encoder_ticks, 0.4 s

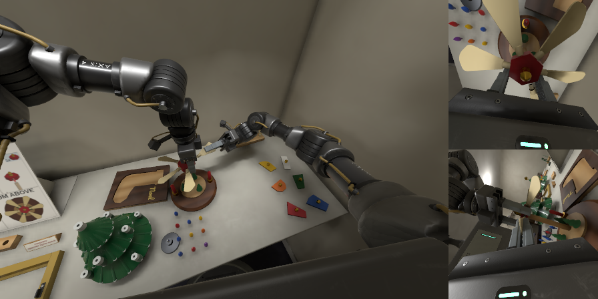R joints 66 19 -73 61 -59 69 85, 521 -7 185, -47 88 9, 40 30 -87, 2. L joints 112 8 -106 107 -71 17 104, 466 53 184, 0 0 -100, 100 9 0, 51. Torso joints 731. Base. Camera 129 -12 606, 67 -10 -74, -15 -99 0
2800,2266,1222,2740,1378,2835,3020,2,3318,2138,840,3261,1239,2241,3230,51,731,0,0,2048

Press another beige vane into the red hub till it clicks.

2766,2263,1281,2786,1373,2766,3047,0,3318,2138,840,3261,1240,2241,3229,42,731,0,0,2048
